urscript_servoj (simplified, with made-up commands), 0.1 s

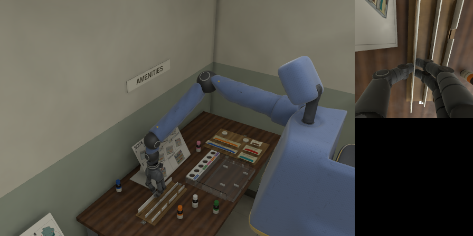R joints 95 12 -127 89 -55 9 -12, 760 4 45, -6 1 -100, -100 1 6, 0, tips 0 -10 175, 15 10 177, -15 9 178. Torso joints 872. Base. Camera -95 1083 1365, 47 -72 -52, -84 -55 0
servoj([1.6610, 0.2020, -2.2097, 1.5523, -0.9589, 0.1562, -0.2107])
rq_move(255)
set_thumb([0.000, -0.010, 0.175])
set_index([0.015, 0.010, 0.177])
set_middle([-0.015, 0.009, 0.178])
set_torso([0.872])
set_base([0.000, 0.000, 0.0000])

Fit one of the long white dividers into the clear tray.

servoj([1.7158, 0.2390, -2.1866, 1.6212, -0.9909, 0.1718, -0.1926])
set_thumb([0.000, 0.008, 0.165])
set_index([0.015, -0.006, 0.170])
set_middle([-0.015, -0.008, 0.169])
set_base([0.000, 0.000, 0.0001])
